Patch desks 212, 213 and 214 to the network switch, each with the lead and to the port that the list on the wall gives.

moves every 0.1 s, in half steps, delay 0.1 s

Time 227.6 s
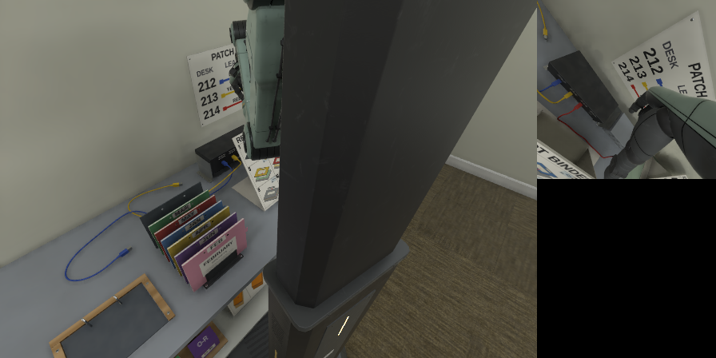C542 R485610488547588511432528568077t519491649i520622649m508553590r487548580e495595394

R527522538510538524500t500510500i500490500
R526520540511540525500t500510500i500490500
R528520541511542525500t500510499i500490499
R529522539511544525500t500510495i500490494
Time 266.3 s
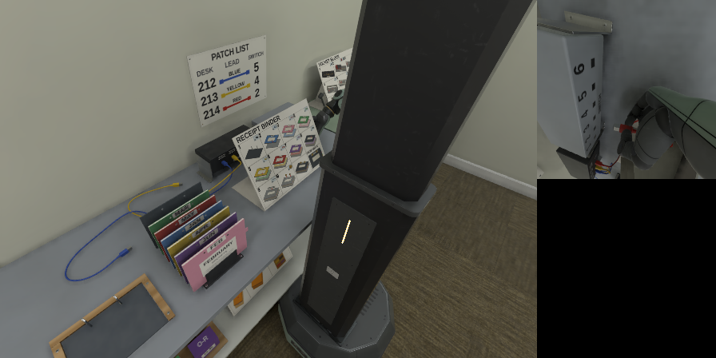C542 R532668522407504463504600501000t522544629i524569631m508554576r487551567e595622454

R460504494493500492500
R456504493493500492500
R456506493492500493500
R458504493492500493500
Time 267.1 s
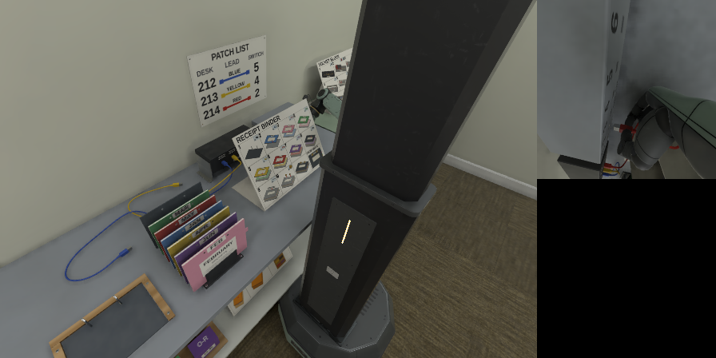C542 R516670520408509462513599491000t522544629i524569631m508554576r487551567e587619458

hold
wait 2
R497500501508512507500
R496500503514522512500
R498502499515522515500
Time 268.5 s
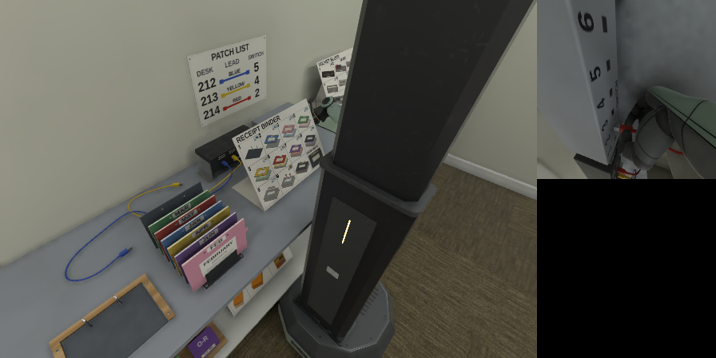C542 R513670521402502479501600501000t522543629i524569631m508554576r487551567e590626446

R497502498497494496500
R497500501493488487500
R500496504490480481500
R500492509487476481500
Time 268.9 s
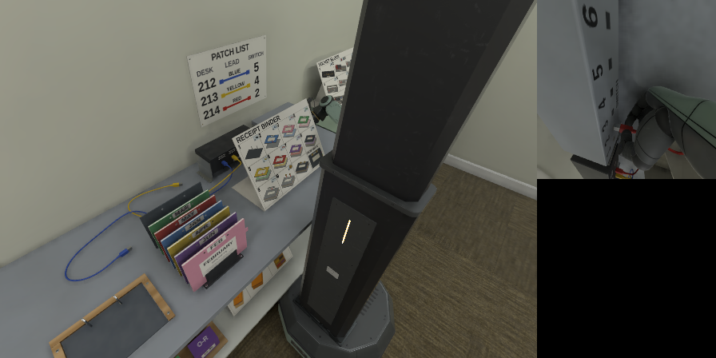C542 R513671521403505474506600499000t522543629i524569631m508554576r487551567e589624449

R500492512484478484500
R499492511480482491500
R500496509479484497500
R501498507484490500500
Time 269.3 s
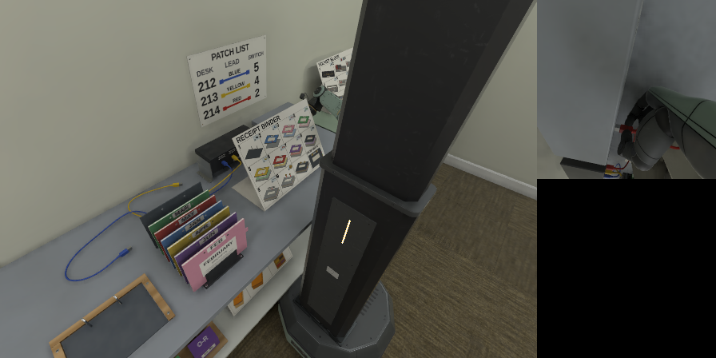C542 R514669522409510459516598489000t522543629i525569630m508554576r487551567e584615463

R498498503501502503500
R497500501513512505500
R496500500514512503500
R495500502511510501500
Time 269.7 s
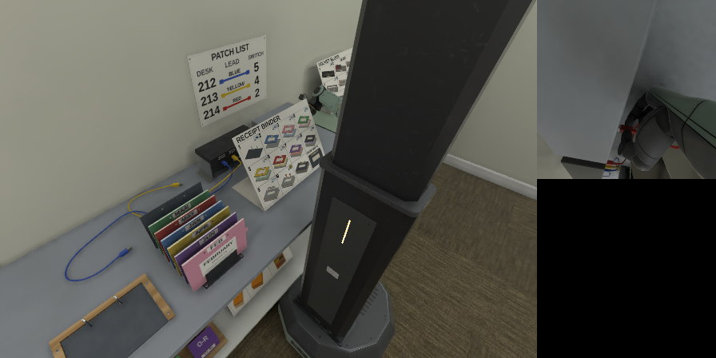C542 R514669522409507459514598487000t521543629i524569630m508554576r487551567e584614465

R496500503506506501500
hold
hold
Rt505520489
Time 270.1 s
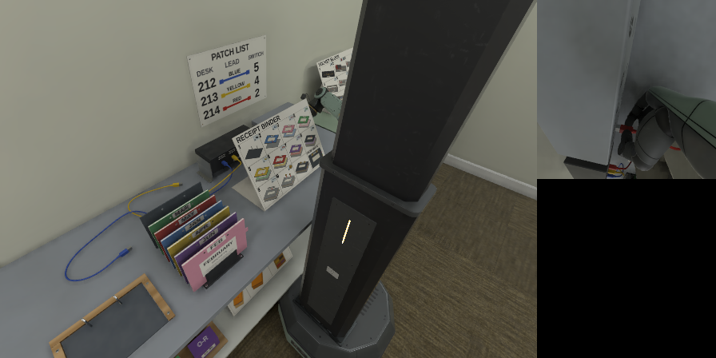C542 R514669522407509463513599491000t521543629i524569630m508554576r487551567e586618460

hold
hold
R494498506
R491498509
R491496509
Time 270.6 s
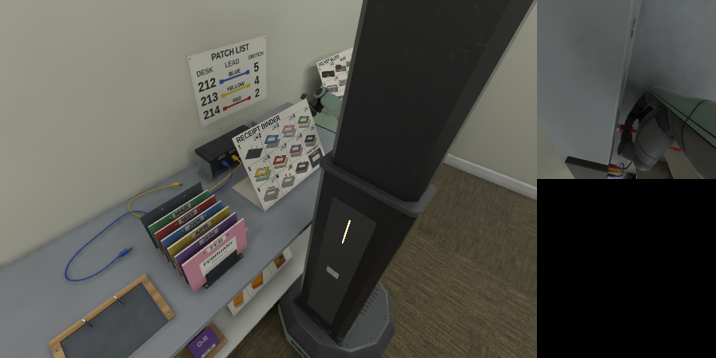C542 R513669522407509463513599491000t521543629i525569630m508554576r487551567e585618460

R490494510
R489494512
R488492514
R489492515
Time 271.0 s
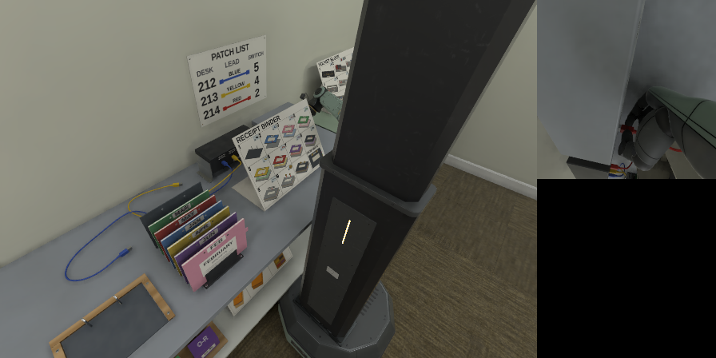C542 R513669523407509463513599491000t520543628i524569630m508554576r487551567e585617461

R491492516
R491490516
R491488516t506520488i505480487
R490488513
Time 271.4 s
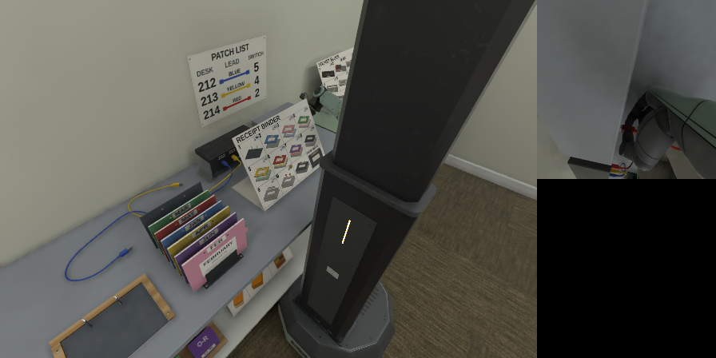C542 R513669524407509463513599490000t519544628i524570631m508554576r487551567e585616462

R489490512
R486492508
R484494507
R483496506
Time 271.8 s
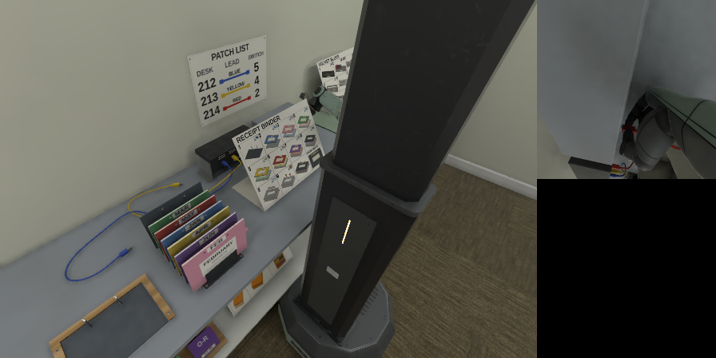C542 R512669524407509464513599490000t519545628i524571631m508554576r487551567e584616462

R483498506
R486498508
R493496508
R500498504
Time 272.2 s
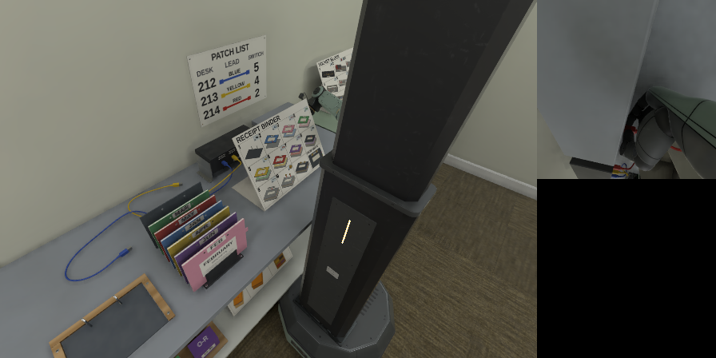C542 R511669524407509463513599491000t519545627i524570631m508554576r487551567e584616463

R503500499
R505500496
R507502495
hold
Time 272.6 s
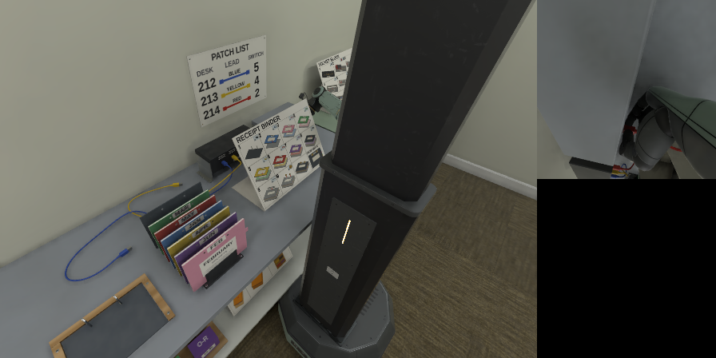C542 R511669524407509463513599491000t520544628i524570631m508554576r487551567e584616462

hold
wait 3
R504502497t502511494i502489494
R500502500t500501500i500499500
Rt500499500i500501500
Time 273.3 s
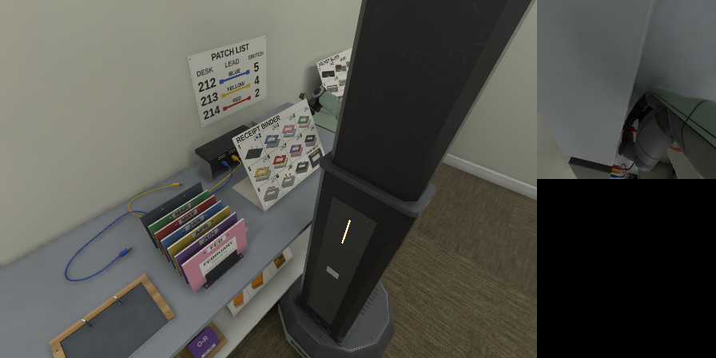C542 R512669524407509463513599492000t520544628i524570631m508554576r487551567e584616462

hold
R500500500t501499500i500501500
R503500499t501499500i500502500
R519500487t501495500i499506500m500500501r500500501
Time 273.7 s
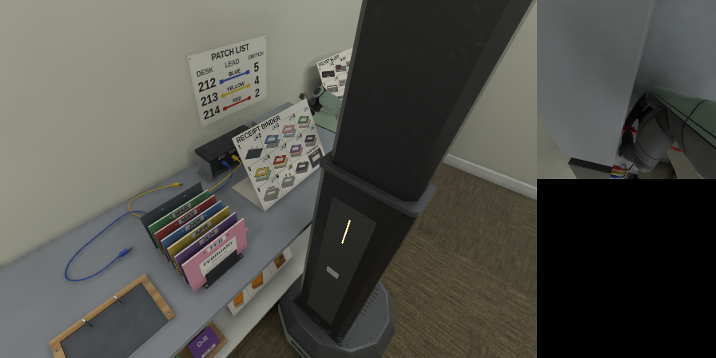C542 R512669524407509463513599491002t520542628i524571631m508554576r487551567e584616462

R536498477501500498500t502490500i499508499m500499506r500498506
R550496473505500496500t502488501i499509499m500499507r500499506
R557490477512498491500t501493501m500500507r500499507
R553478491520498481500m500500507r500499506
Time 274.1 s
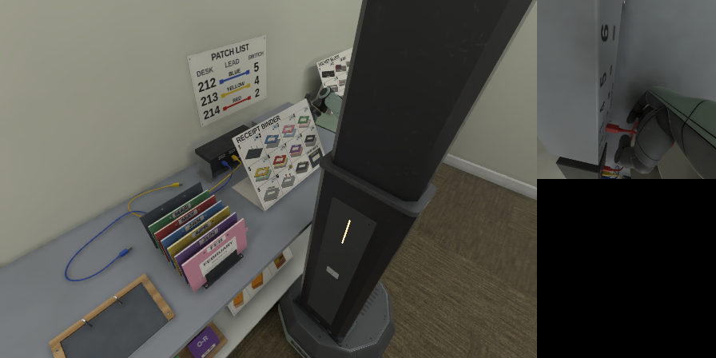C542 R520669519408513464516599494017t522531629i523580630m508553582r487550573e588621456

R544464507525500475500m500499506r500498505
R529446509528500474500r500499503
R511418501525498475500m500499502
R494410499523492479500r500500501
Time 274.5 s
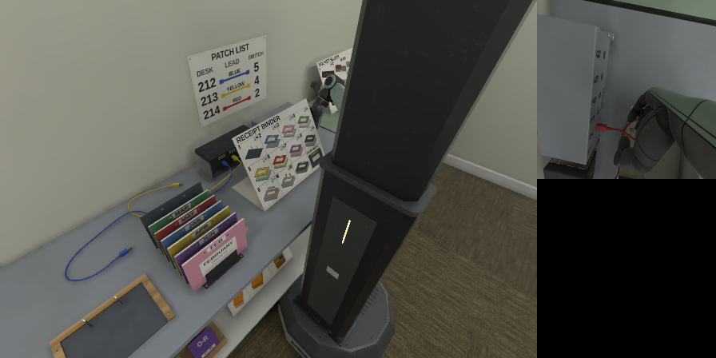C542 R529660520412537469534593513018t522530629i523582630m508553589r487548579e590625447

R483428506528480483500
R474456513530468483500
R468478516531460481500
R461490512530458480500
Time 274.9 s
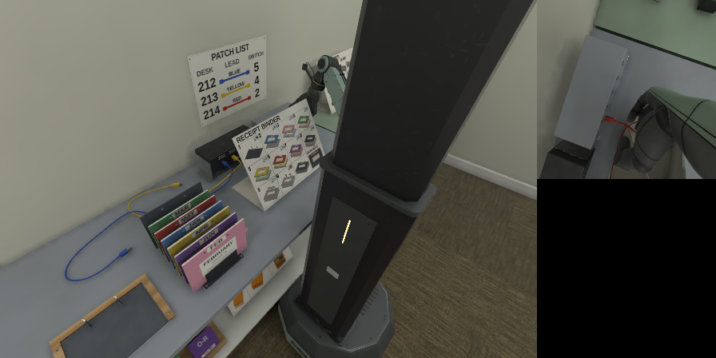C542 R526647521425557465543581540018t522530629i523582630m508552589r487548580e585624450

R451498505532460476500
R444502498534462476500
R437504490535464474500
R429506483535466474500
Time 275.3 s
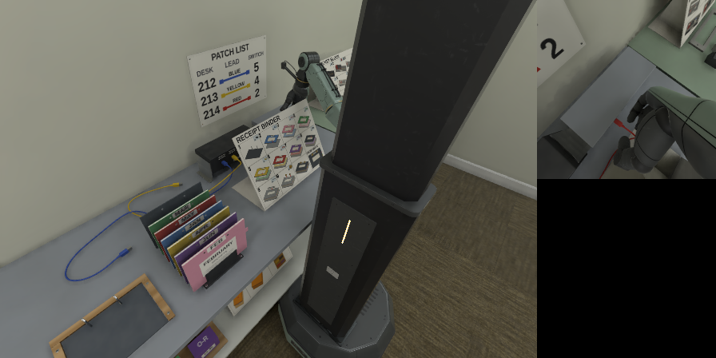C542 R516648522450578462539560570018t522530629i523582630m508552589r487548580e576621451

R422508475535464474500
R419508468537464475500
R415504464535462478500
R413504463532460479500
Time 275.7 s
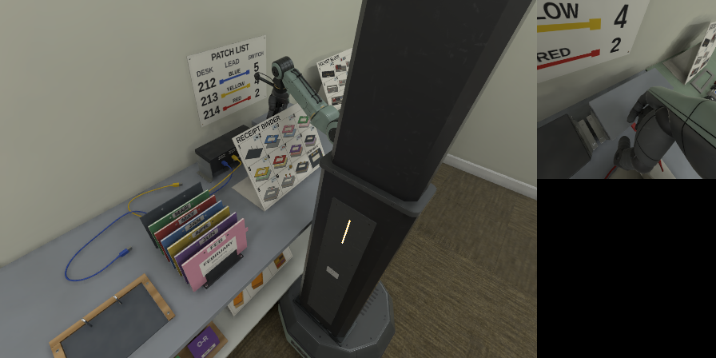C542 R500650517477594475525531592018t522530629i523582630m508552589r487548580e565620445

R413504463531458481500
R412502460528454483500
R413502458525454484500
R417504460521452482500
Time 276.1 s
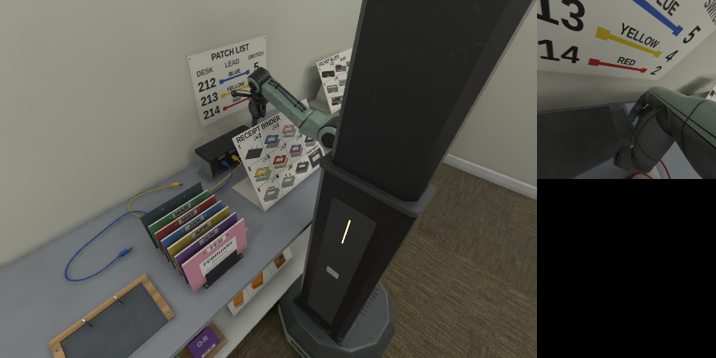C542 R481651510498600492495508600018t522530629i523582630m508552589r487548580e556619438

R419506461520450481500
R420506462517452482500
R425506462516452484500
R435506468512458486500
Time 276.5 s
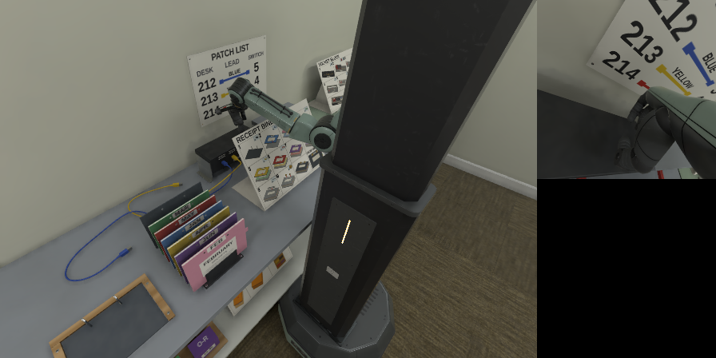C542 R464652502514599509458497591018t522530629i523582630m508552589r487548580e548616433

R455504477508470491500
R474502485505482496500
R490502494503492499500
hold
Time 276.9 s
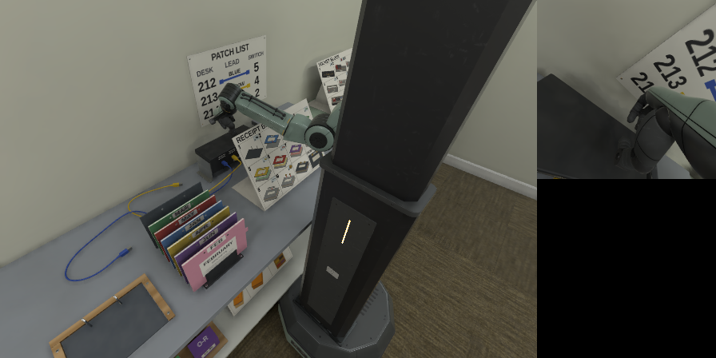C542 R455653498519596519440496580018t522530629i523582630m508552589r487548580e543613431

hold
hold
hold
B498500500
B491500500
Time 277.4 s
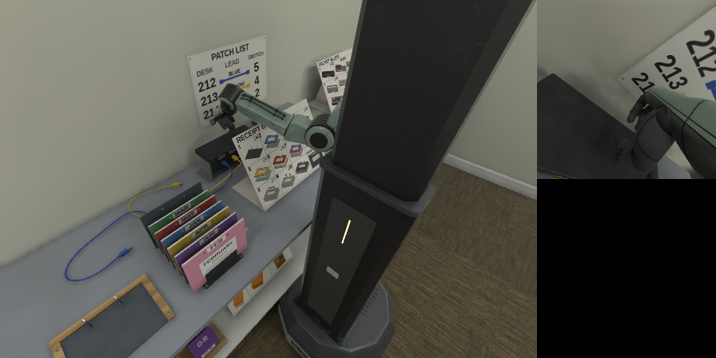C542 R455653498518596519440496580018t522530629i523582630m508552589r487548580e543614431

B481500501
B471500501
B462500501
B455500502
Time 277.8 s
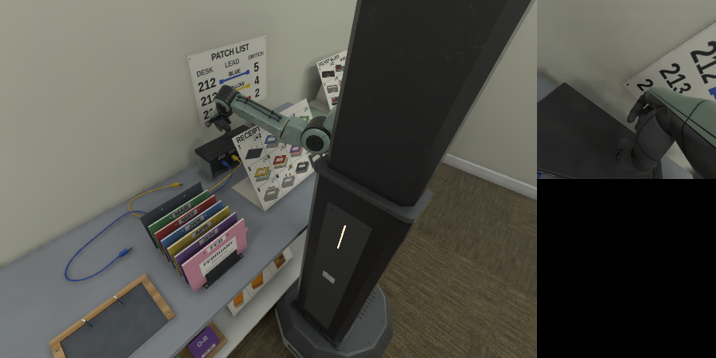C542 R449653493518597518440496580018t522530629i523582630m508552589r487548580e538614426

B449500502
B445500502
B443500502
B443500503
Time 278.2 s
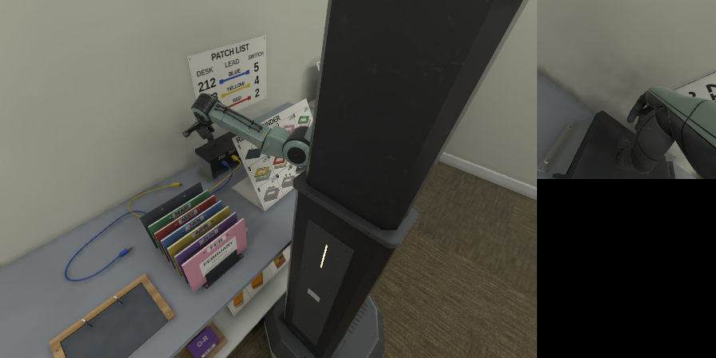C542 R433653476518597519440496580018t522530629i523582630m508552589r487548580e522614410

B445500502
B449500502
B455500502
B462500502
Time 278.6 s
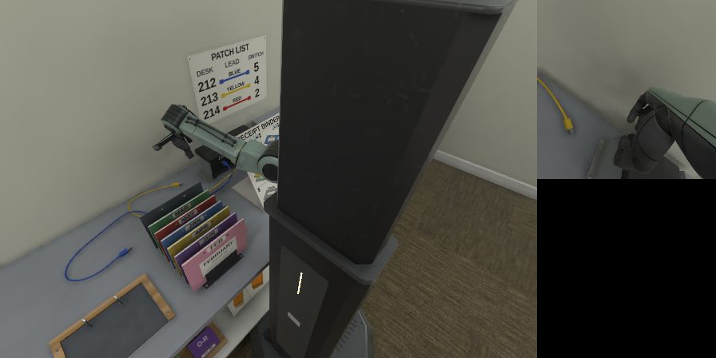C542 R415653458518596519439496579018t522530629i523582630m508552589r487548580e504614392

B471500501
B481500500
B491500500
hold
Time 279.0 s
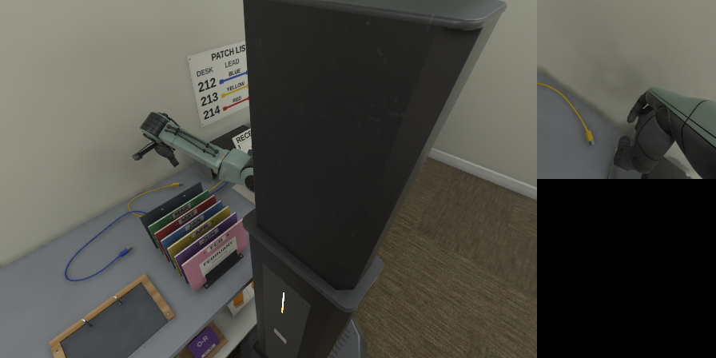C542 R405653448518596519439496579018t522530629i523582630m508552589r487548580e494614382

hold
hold
hold
R498518499
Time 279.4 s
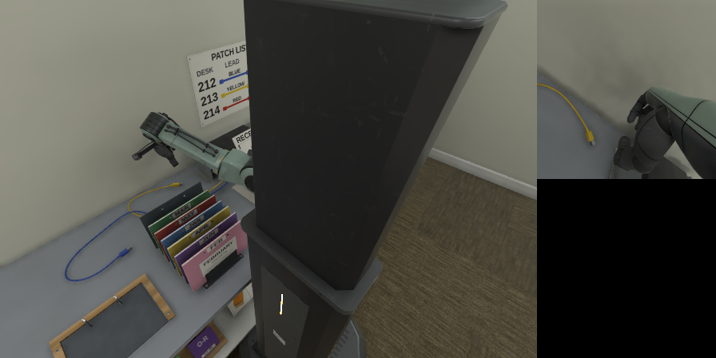C542 R405653448518597519439496579018t522530629i523582630m508552589r487548580e494614382

R496538503499502502500
R495556504
R494566503499504502500
R495574502498504503500
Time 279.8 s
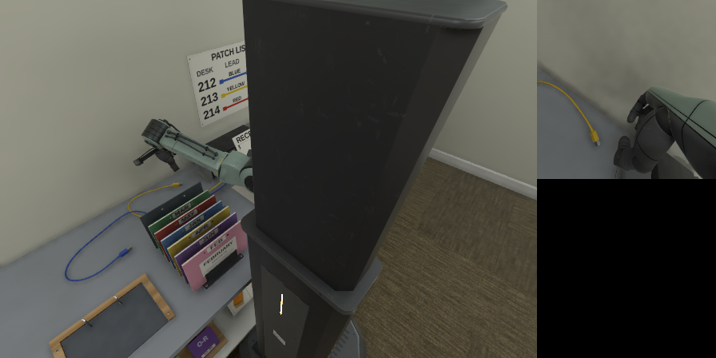C542 R404661448518597518440496580018t522530629i523582630m508552589r487548580e494614382

R492574502498504503500
R494572503
R494566503498502503500
R497554501
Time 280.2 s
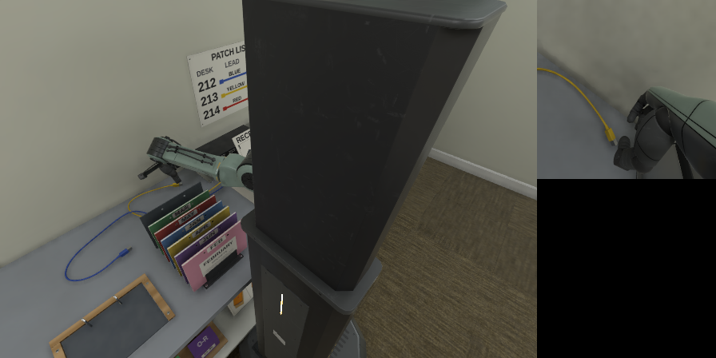C542 R402677449517597516442497582018t522530629i523582630m508552589r487548580e492612383

R500540500
R500530500
R500522500
R500512500
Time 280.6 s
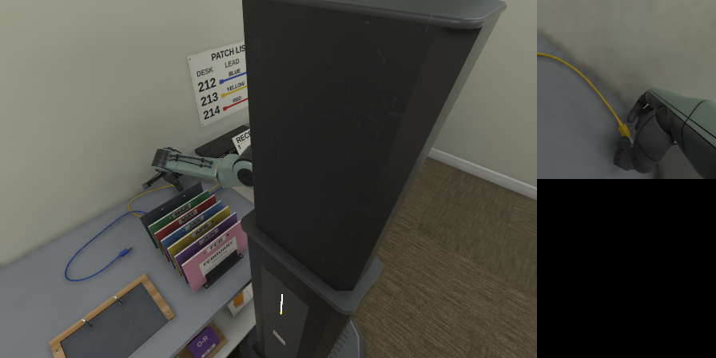C542 R402687449516597515443497582018t522530629i523582630m508552589r487548580e490609384

Rt501500500
hold
hold
Ri500500501
Rt502500501
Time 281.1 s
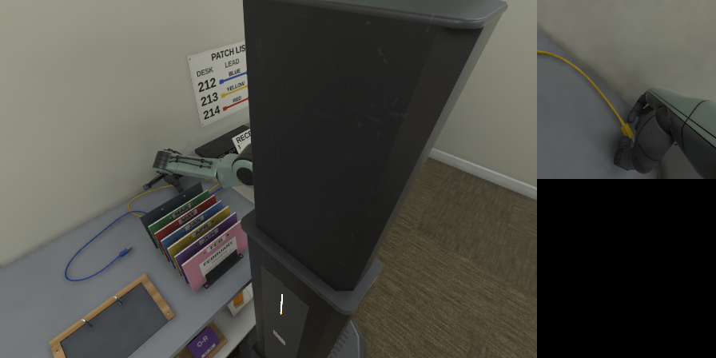C542 R402688449516598516443496582017t522531628i523582630m508552589r487548580e489609385

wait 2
R503506499t500503500i500497500
Rt500505500i500495500
hold
Ri500496500
Ri500496500
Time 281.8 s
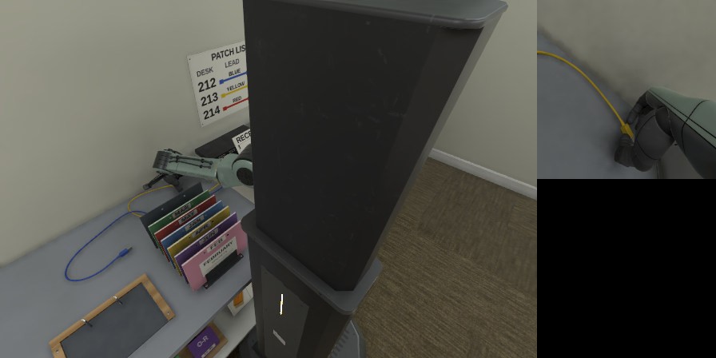C542 R401688449516598516443496582011t522535628i523577630m508552589r487548580e489609385

Rt500501500i500496500
Rt500502501i500496501
Rt500503501i500496501
Rt500503501i500496501
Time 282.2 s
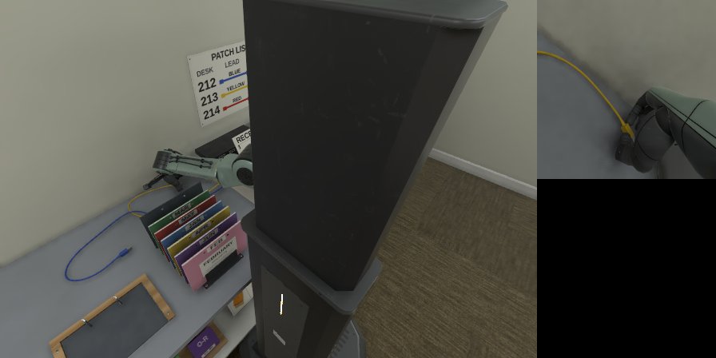C542 R401688449516598516443496582006t522537629i524573630m508552589r487548580e489609385

Rt500503500i500495500
Rt500503500i500495500
Rt501502498i501497498
Rt502511494i502491494m500500497r500501497
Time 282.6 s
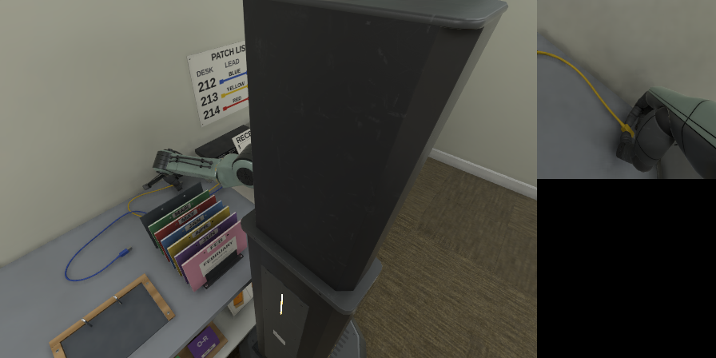C542 R401688449516598516443496582002t522539629i524568630m508552589r487548580e489609385

Rt503518490i503484490m500500496r500500496
Rt503520490i503483490
Rt504521490i503482490m500500496r500500497
Ri502482490m500500496r500500497
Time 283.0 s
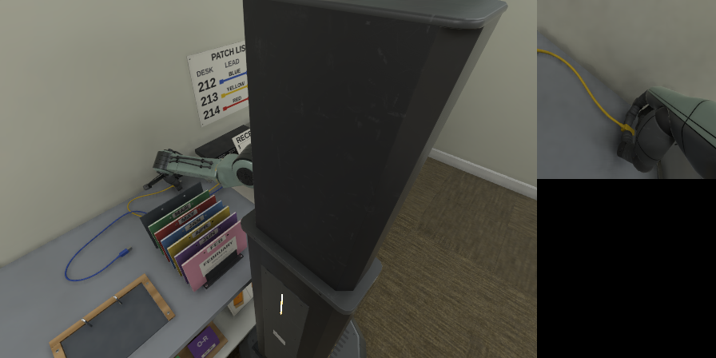C542 R402688449516598516443496582000t521541627i527567629m508552585r487548576e489609385

Rt505521489i503481489m500500496r500500497
Rm500500496r500501497
Rm500500496r500501497
R507496499
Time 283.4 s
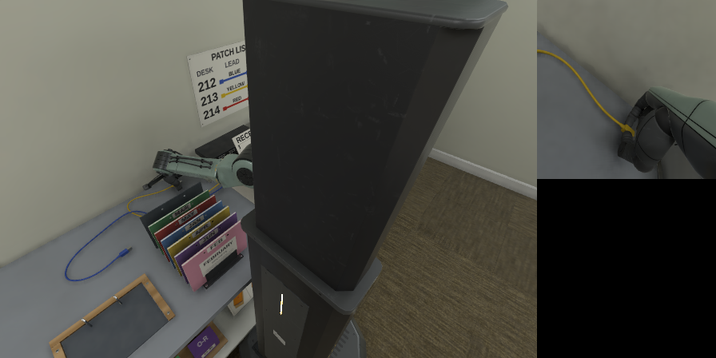C542 R401688449516598516443496582000t521541628i525567630m508552580r487549572e489609384

R514478496m500501497r500501497
R517454494t505520489i504483489r500501497
R521440491t505516491i503486491m500501498
R525434489500498500500t505519490i503484490m500501499r500502498
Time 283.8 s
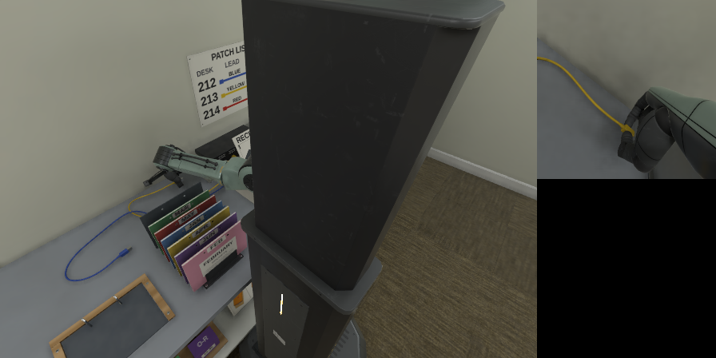C542 R404681448516598516443496582000t520541628i525567630m508553576r487550568e494613383

R527430488500492500500t505521489i504482489
R530428487498486499500t505521488i503481488r500501500
R532426484498482499500t506523487i503479487
R536422481498476499500
